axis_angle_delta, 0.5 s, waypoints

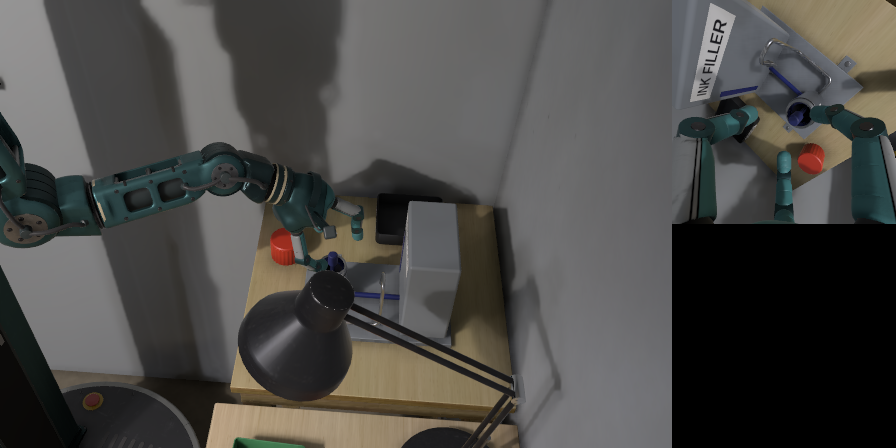R 480 262 938, 37 24 -90, -87 -26 -42, 68, tips 0 -42 153, 36 21 152, -36 21 152. Base. Camera 686 -498 1804, -18 67 -72, 96 28 3

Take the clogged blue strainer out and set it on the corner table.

position: 0.0 -0.1 -0.1; rotation: -0.04 -0.94 -0.35 0.2; gripper: 5.1; thumb: 0.0 1.0 0.0; index: -0.8 -0.5 0.0; middle: 0.8 -0.5 0.0
